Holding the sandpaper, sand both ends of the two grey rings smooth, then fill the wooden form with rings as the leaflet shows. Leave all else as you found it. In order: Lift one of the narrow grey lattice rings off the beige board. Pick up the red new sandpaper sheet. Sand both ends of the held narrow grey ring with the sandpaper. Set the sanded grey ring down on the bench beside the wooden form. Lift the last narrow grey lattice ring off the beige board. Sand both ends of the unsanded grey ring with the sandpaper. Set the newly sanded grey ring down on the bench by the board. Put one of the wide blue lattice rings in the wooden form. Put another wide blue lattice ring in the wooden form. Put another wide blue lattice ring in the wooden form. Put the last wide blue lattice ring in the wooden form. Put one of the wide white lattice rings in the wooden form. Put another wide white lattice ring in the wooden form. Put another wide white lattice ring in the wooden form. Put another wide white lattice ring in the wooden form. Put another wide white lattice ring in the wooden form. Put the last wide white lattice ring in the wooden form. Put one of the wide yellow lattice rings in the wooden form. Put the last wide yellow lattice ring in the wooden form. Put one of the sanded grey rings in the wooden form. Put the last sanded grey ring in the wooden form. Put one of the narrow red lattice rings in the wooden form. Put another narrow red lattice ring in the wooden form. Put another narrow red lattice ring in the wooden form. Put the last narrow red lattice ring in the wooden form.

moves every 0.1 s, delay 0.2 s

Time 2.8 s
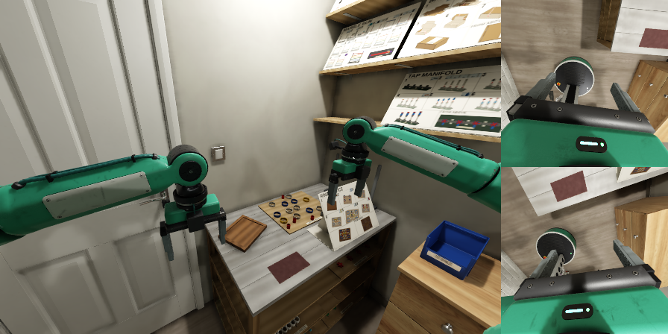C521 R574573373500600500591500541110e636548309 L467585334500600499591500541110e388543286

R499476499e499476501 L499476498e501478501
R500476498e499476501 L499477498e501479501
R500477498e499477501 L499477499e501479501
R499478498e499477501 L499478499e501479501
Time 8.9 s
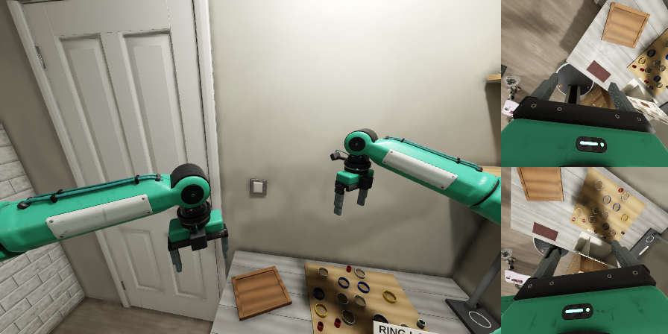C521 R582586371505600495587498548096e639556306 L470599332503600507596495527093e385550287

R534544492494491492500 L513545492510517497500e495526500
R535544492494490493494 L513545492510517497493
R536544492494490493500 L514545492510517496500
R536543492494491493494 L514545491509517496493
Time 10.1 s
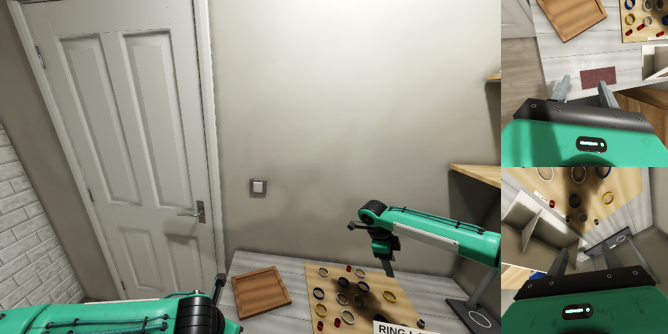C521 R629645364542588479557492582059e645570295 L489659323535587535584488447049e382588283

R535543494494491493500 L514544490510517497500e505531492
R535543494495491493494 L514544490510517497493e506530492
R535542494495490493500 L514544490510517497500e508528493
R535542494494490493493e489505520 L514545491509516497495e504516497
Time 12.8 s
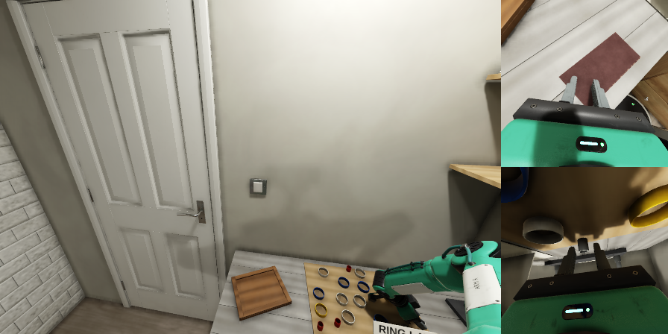C521 R665704358568571481526500596036e629586318 L500708317558574534551500414030e392620274

hold
R500499499500500500464
hold
hold
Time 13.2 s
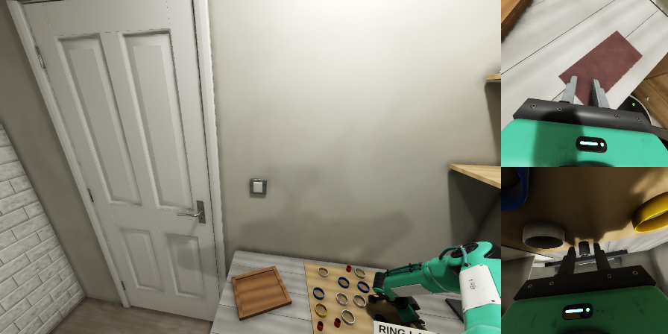C521 R665704358568571481526500596036e629586318 L500708317558574534551500414030e392620274

R499498498
hold
hold
hold
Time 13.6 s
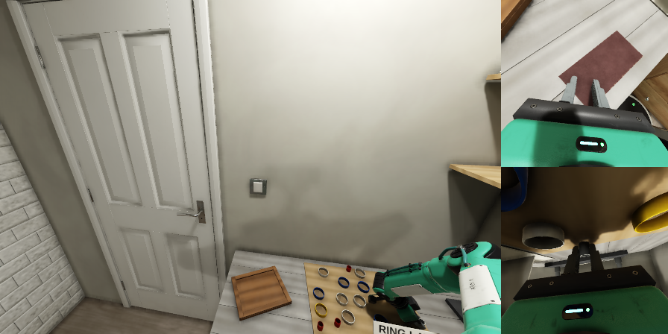C521 R665704358568571481526500596020e629586318 L500708317558574534551500414030e392620274

L500501499
L500504499
L500506499
L499507498
L499509498
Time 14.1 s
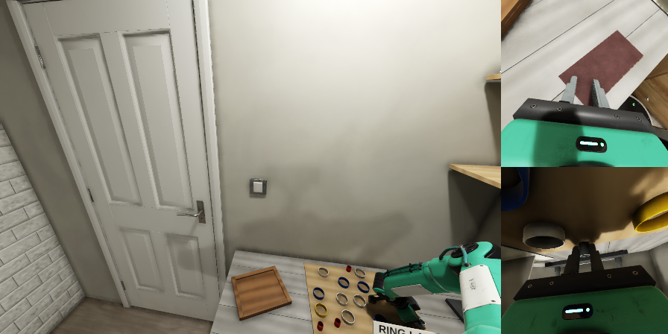C521 R665704358568571481526500596020e629586318 L501708317558574534551500414030e392621274

hold
hold
hold
hold
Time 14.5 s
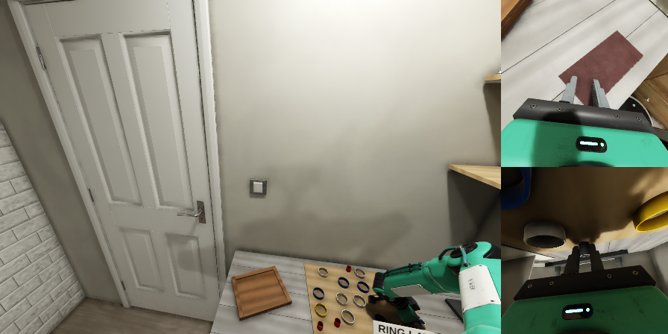C521 R665704358568571481526500596020e629586319 L501709318559573535551500414030e392622274

L499509498499500502500
hold
hold
R500489500
R498479499
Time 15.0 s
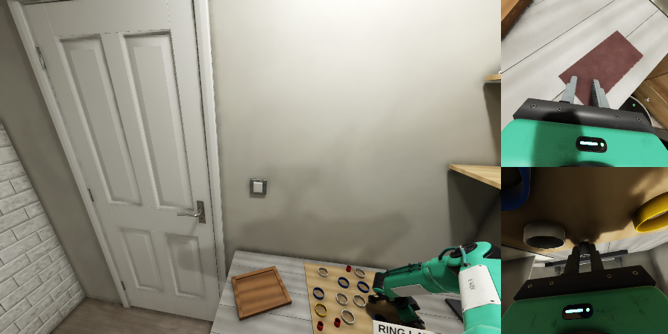C521 R665704358568571481526500596020e629586319 L501709318559573535550500414030e392621274

R489468498500503500500
R477464497500506500500
R462469497500510500500
R450479495500513500500
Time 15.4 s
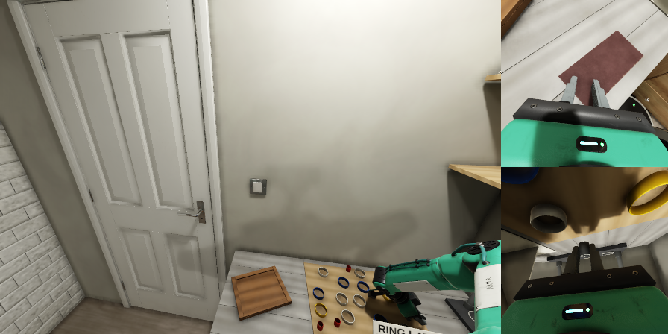C521 R658691358567571478531500595020e634579314 L501709318559573535550500414030e392621274

R442485495500514500500
R441487495499514500500e488501515
R441487494499515500500e486502517
R441488494500515500500e484503519
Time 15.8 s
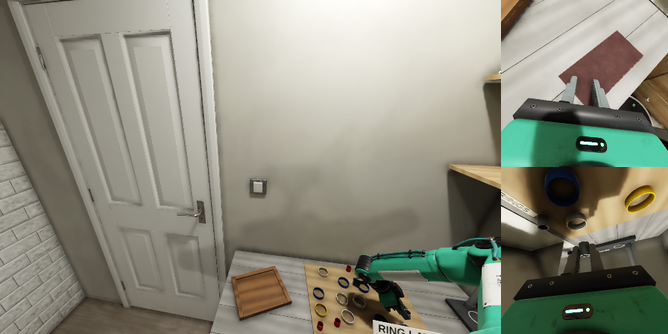C521 R638685356562571467547500588020e632578317 L501709318559573535550500414030e392621274

R441489493500515500500
R441490492499515500500
R441491490499515500500
R441493488500515500500
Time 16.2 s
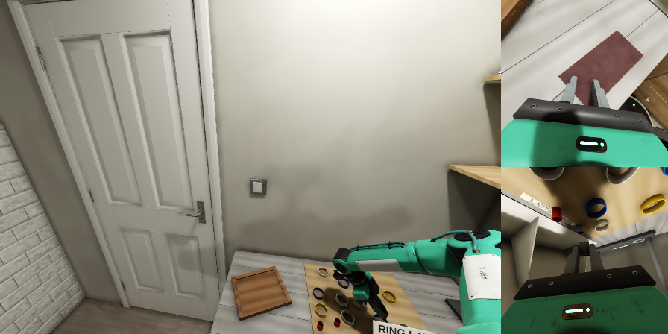C521 R614681354554571455564500576020e626580323 L501709318559573535550500414030e392621274

R442496485500515500500
R441498483500515500500e481507516
R442500481500515500500e481506516
R443502480500515501500
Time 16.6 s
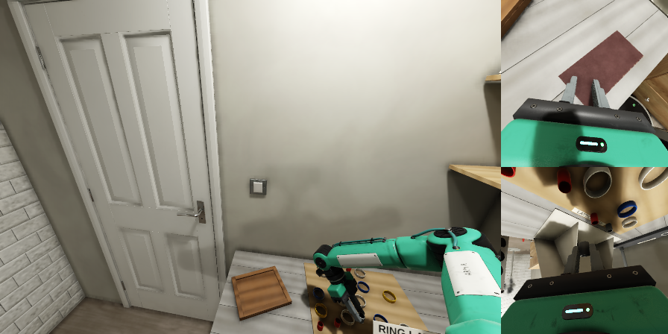C521 R587679347542571443581499559020e620583329 L501709318559573535550500414030e392622274

R444505478500515501500
R444507476500515500500
R446509474500515500500
R447511473500515501500e482513509
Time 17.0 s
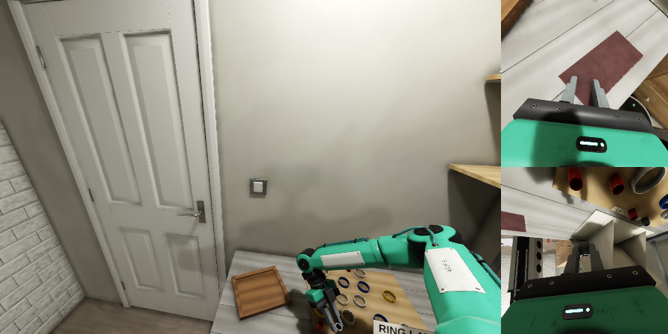C521 R567680339531571436590499543020e613587334 L501708318559573535550500414030e392621274

R448512471500515501500e481513509
R448513471500514501500
R449514471500514500500
R449514472500514500500
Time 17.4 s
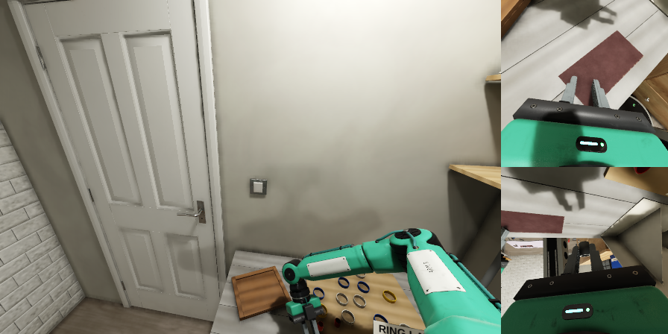C521 R545685328517571431597500524020e606593337 L501709318559573535550500414030e393621274

R450515473500515501500e480518505
R454517475501514501500
R467523482501510501500
R481528489
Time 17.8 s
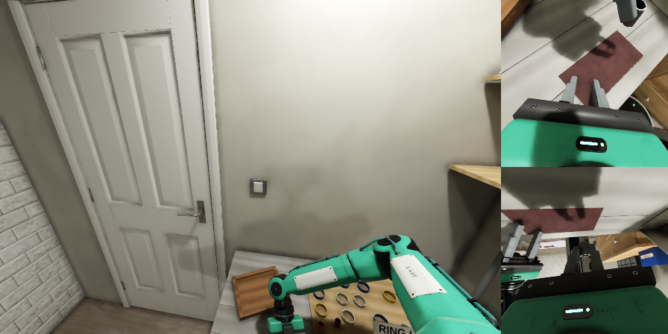C521 R523693316502571429600500502020e598600339 L501708318559573535550500414030e393621274

R492528495500502500500
R498522498
R500512500
R500504500
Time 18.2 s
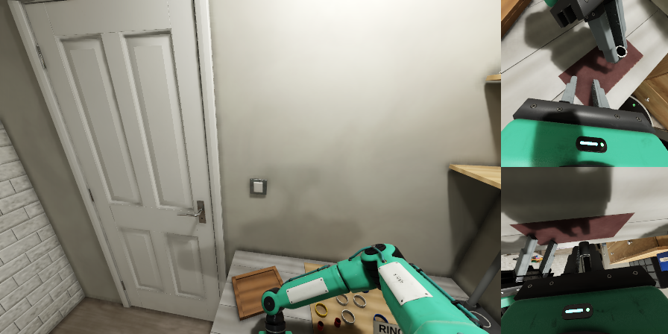C521 R519702314500570429600500499020e592608339 L501708318559573535550500414030e393621274

hold
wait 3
R501500500
hold
hold
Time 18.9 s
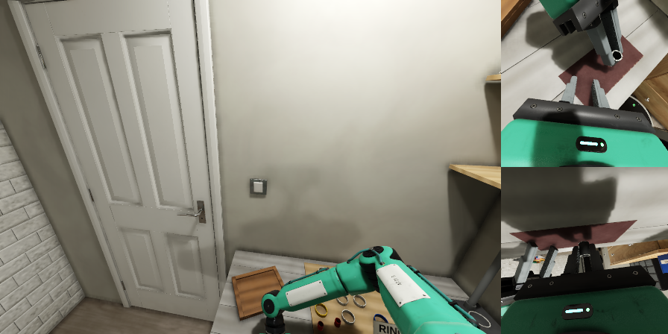C521 R520704314500571429600500499020e592608339 L501708318559573535550500414030e393621274

hold
R499502501
R499505503
R499507503501500500500
R499505501
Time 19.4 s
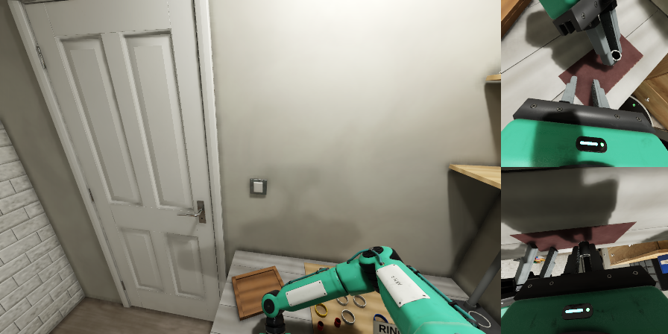C521 R519705315500570429600500499020e591609339 L501708318559573535550500414030e393621274

R500503499
R499504498
hold
hold
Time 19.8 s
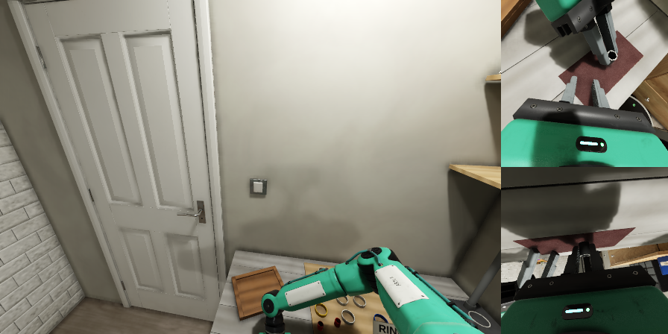C521 R519706316500571429600500500020e591609339 L501708318559573535550500414030e393621274

hold
hold
R514503498500500501500
R529503498499500500500
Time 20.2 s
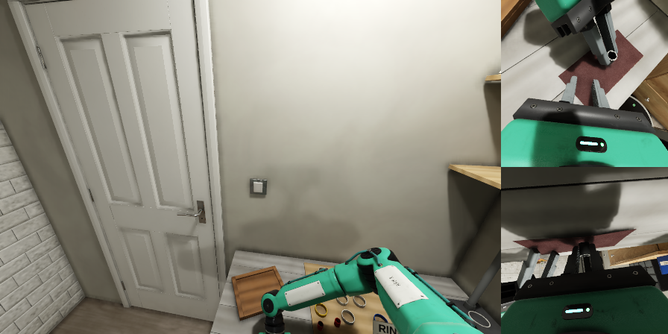C521 R519706316500570429600500500020e590610339 L501708318559573535550500414030e393621275

R539503498
R538502499500500499500
R521499499
R499496500 L497510499
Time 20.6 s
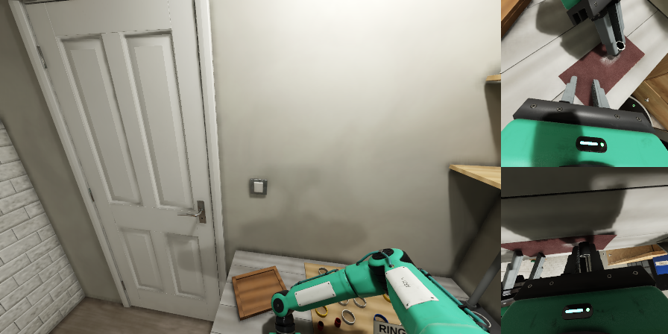C521 R533706316498570428600501499020e600607335 L502708318559573535550500414030e393622274

R476496502501499498500e480501510
R464498505502500497500
R468502505502500497500
R482505503
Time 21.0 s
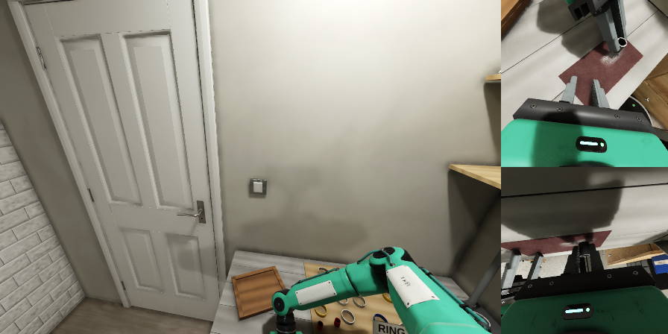C521 R523705317501571429600498499020e594608338 L501709318559573534550500414030e393622274

R506504498
R524503494
R535503490
R535502489
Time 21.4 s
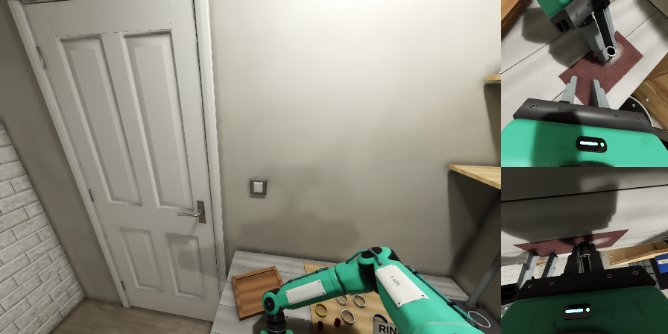C521 R526706317501571430600498499020e594608338 L502709318559573534550500414030e393622274

R519499494
R498496497
R475496493501499502500e486503506
R462498487501500504500e480507507
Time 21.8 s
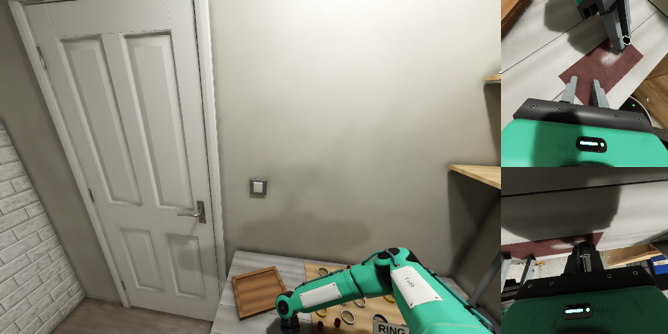C521 R531706315502571430600497499020e599606336 L501709318559573534550500414030e393621275

R468502490500500503500
R482505496
R505504497
R524502494
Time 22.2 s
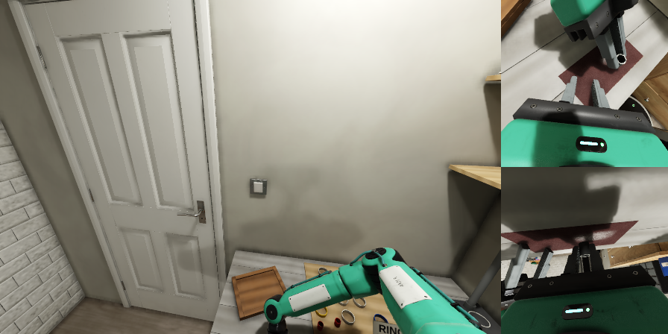C521 R520706311499571430600501500020e592610338 L502709318559573534550500414030e393622274

R537502491
R537502492
R519499495
R499496502
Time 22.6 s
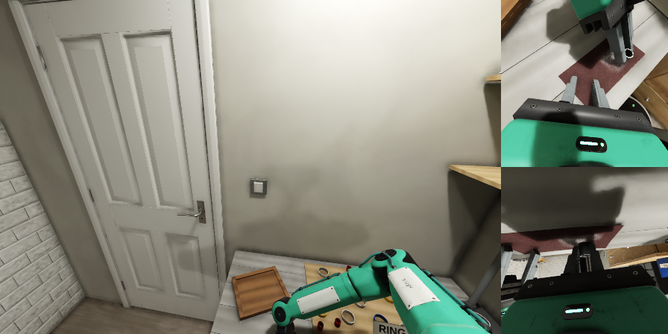C521 R531706309498571430600502499020e601607335 L502709318559573535550500414030e393622275

R479496519499499498500
R469498532497500497500e464507515
R472502525e466508513
R484505510
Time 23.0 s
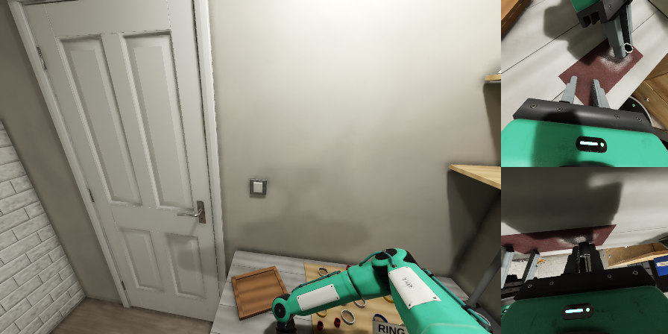C521 R523705318501569428600499499020e594608337 L501709318559573534550500414030e393622274

R507505500
R525502499
R537502500
R537502500
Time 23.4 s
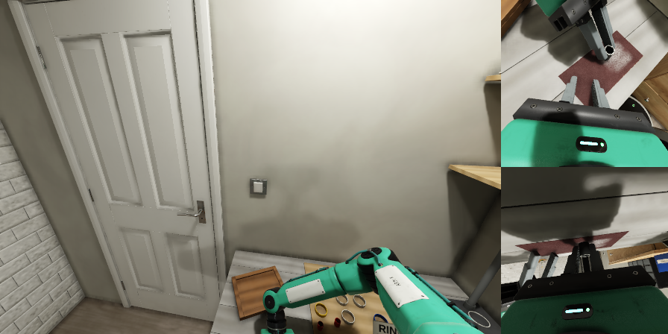C521 R525706319500569428600499499020e593609338 L502709318559573535550500414030e393622275

R520499499
R499496497
R475496490502499499500
R462498484504500499500e478505509
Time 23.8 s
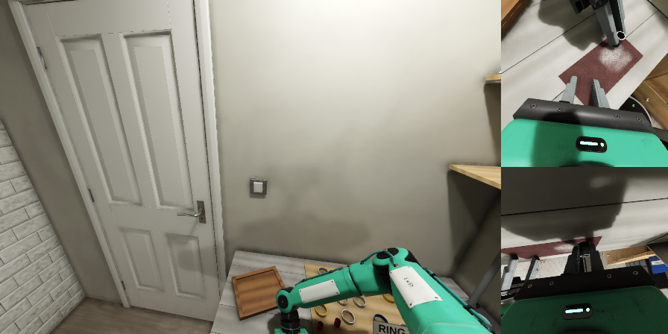C521 R531705318501570428600499499020e598607336 L501709318559573534550500414030e393622274

R467502488503500500500
R482505497
R505504497
R524502491
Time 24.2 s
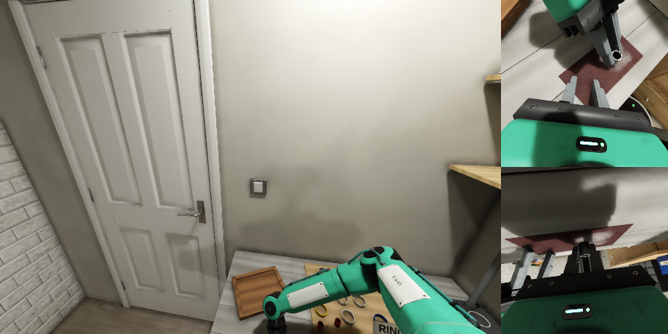C521 R520706315501572430600498500020e591609339 L502709318559573534550500414030e393622275

R535503486
R535502486
R519499492
R499496499
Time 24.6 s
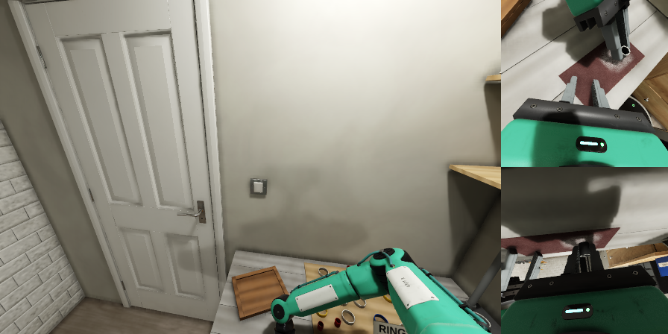C521 R531706310500572430600499499020e600607335 L502709318559573534550500413030e393621275

R478496507499499500500
R466498510498500502500e474508510
R469502507498500502500e475509508
R483505503e484507504
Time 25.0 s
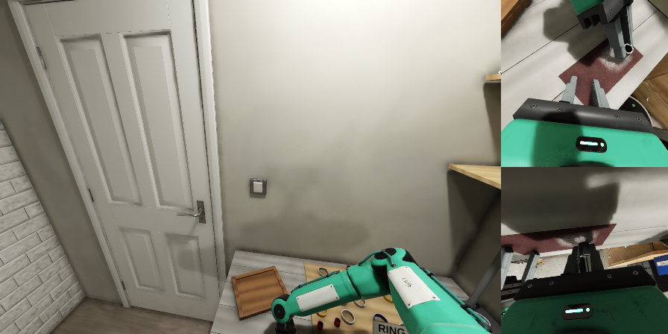C521 R522705313500571429600500500020e595608337 L502708318559573534550500413030e393621275

R506505499e502501498
R526502498e518495494
R538502499e526491491
R537502498e524491492
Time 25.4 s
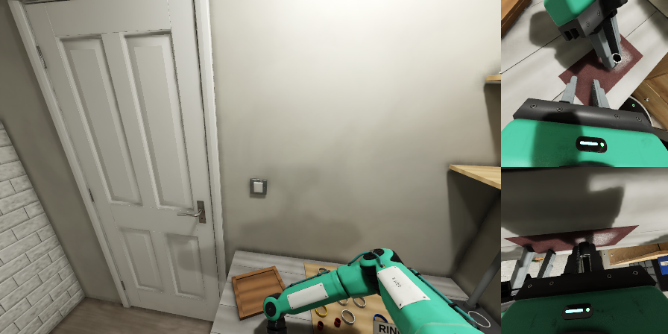C521 R526706313498570428600501499020e595609337 L502709318559573534550500413030e394622275

R520499499
R499496501
R478496511501500497500
R467498520500500496500
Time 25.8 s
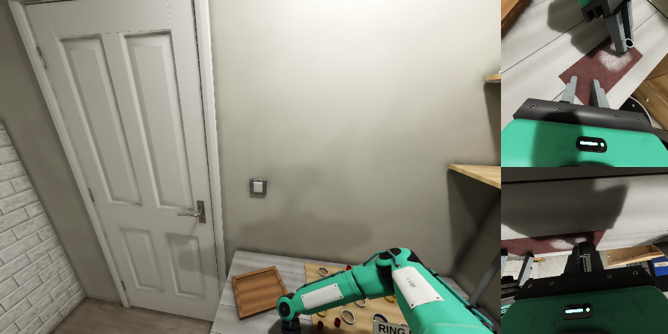C521 R530705313499570429600500500020e600606336 L501708318559573534550500414030e392622274

R470502517
R483505507
R506504498
R525502495
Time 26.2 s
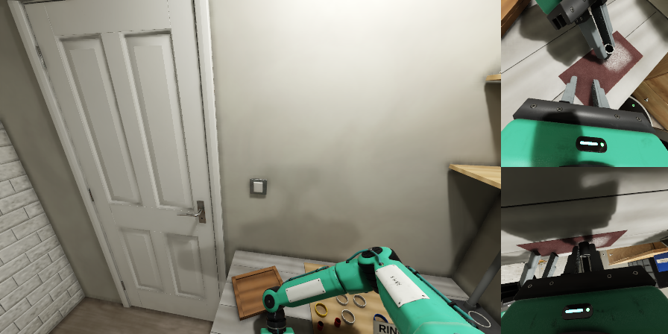C521 R521706319502570428600497500020e590609339 L502708318559573534550500413030e393622274

R536502494e524491493
R537501494
R525495496
R512490497
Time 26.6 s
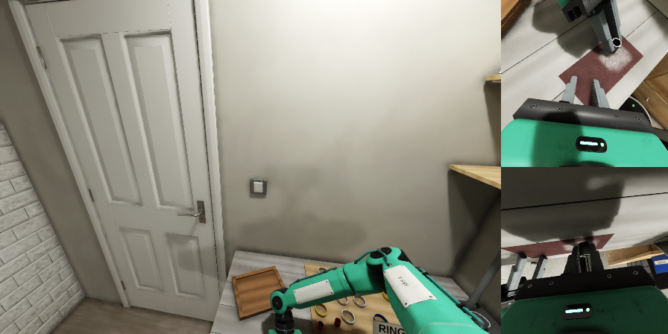C521 R532706318501570429600498499020e598606336 L502709318559573534550500413030e393622275

R502490499
hold
hold
hold
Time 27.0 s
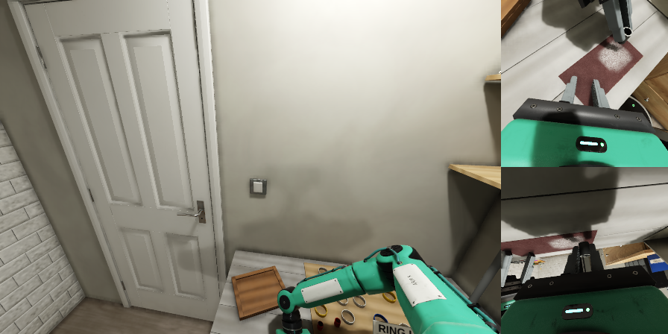C521 R535703317502570429600497499020e601604336 L502708318559573534550500413030e393622274

hold
R499491499
R499484498501500500500
R500485499507498502500
R500491499513496503500
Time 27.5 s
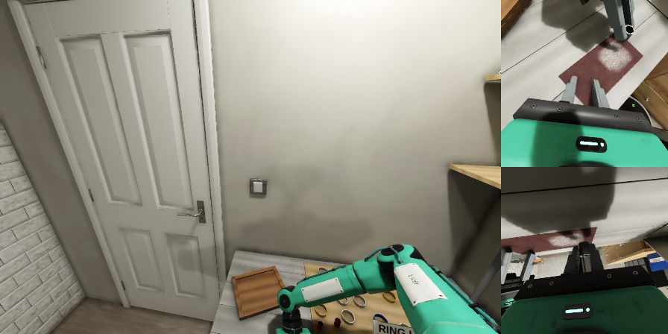C521 R534699317502571430600498500020e603602336 L502708318559573534550500413030e393622274

R499497498516495504500
R499501498518495505500
R499502498518495505500e510490497
R499502498518495505500
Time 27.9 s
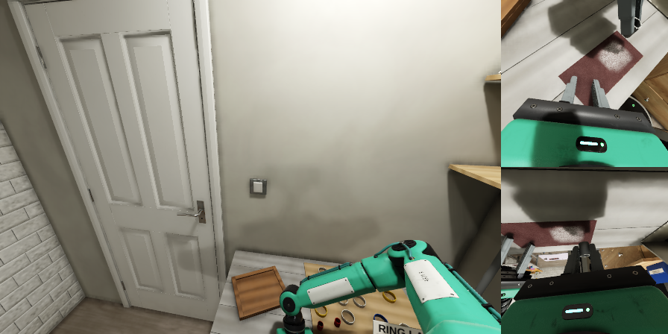C521 R534698316501584446600503506020e608598334 L502708318559573534550500413030e393622274

R498502498518495505500
R498501498518495505500
R498501498517495505500
R498501498517495505500
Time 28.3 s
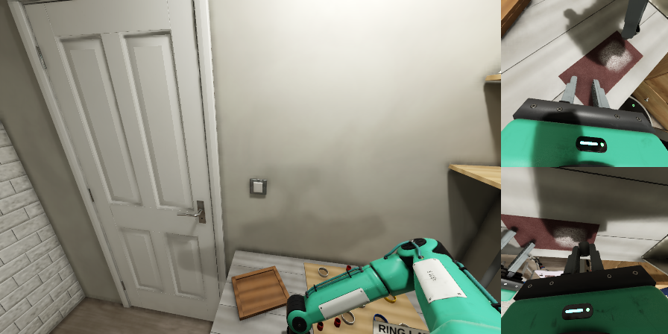C521 R534699316498595470599507515020e612595332 L502709318559573534550500413030e393622275

R498501498518495505500
R498500498518495505500
R498500498518495505500
R498500499518495505500
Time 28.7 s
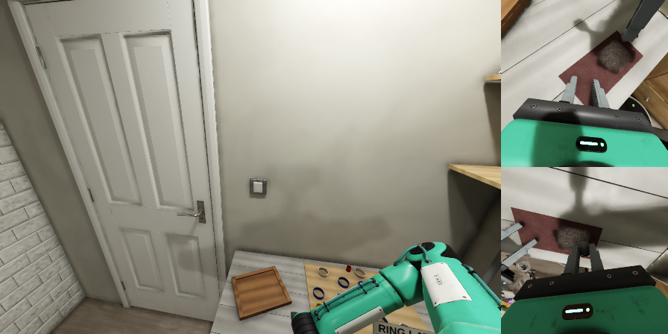C521 R533700315491600497596509525020e616596329 L501709318559573534550500413030e393622275

R497499499519495505500e504509492
R497499499519495505500
R497498498518495505500
R498498498518495505500
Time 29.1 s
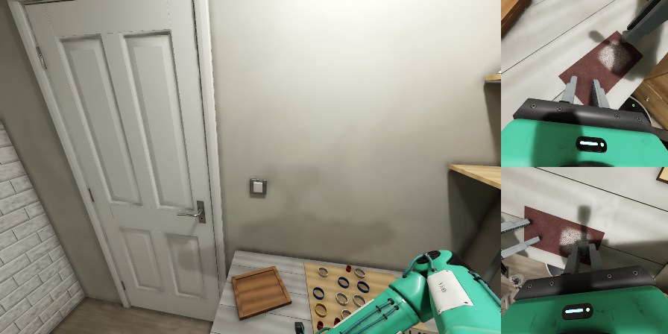C521 R532700315483596523594508534020e618600325 L501709318559573534550500413030e393622275

R497498498518495505500
R497498498518495505500
R497498498518495505500e500513492
R497499497518495505500
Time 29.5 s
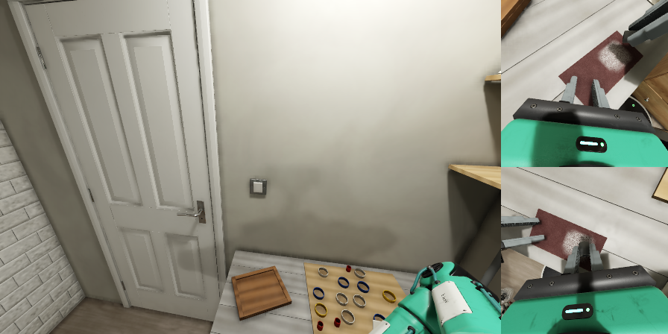C521 R531699314476587542591505541020e620606320 L501709318559573534550500413030e393622275

R497502498517495505500
R498506498515495504500
R498511498510497503500
R499515498
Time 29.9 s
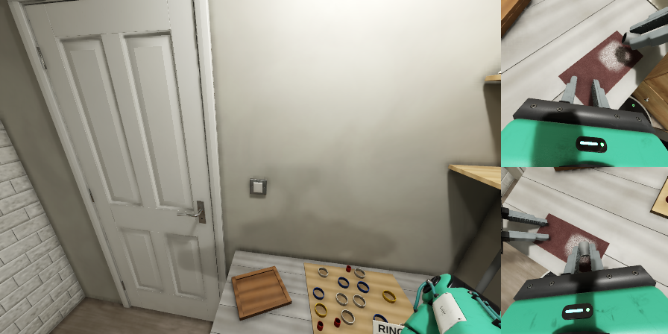C521 R531700314467573559587501548020e619612317 L501709318559573534550500413030e393622275

R499511499
hold
hold
hold
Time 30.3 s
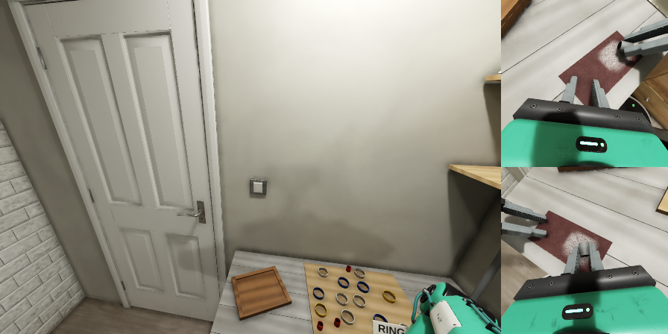C521 R530705313465570562587500549020e618615316 L501709318559573534550500413030e393622275

R501502499
R501505497
R501506496
R501504498
R500502500
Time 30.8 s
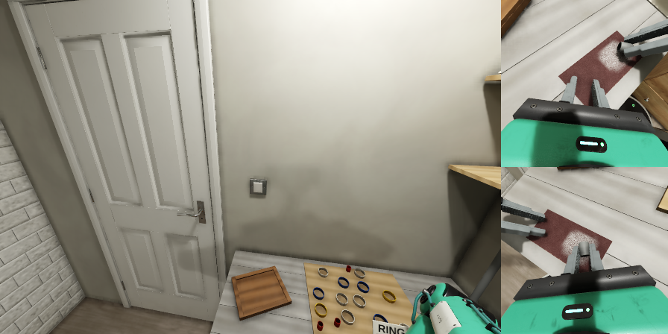C521 R531706312465571562587500549020e617616315 L501709318559573534550500413030e393622275

hold
R500501500
hold
hold
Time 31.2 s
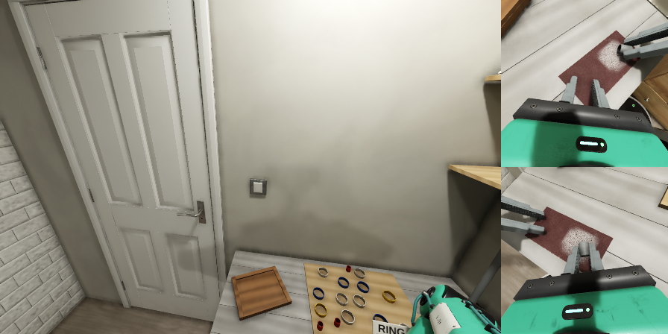C521 R531707312465570562587500549020e618617315 L502709318559573534550500414030e393622275

R500500500
R500500500500500499510
R500500500500500499505
R499500500500500500507
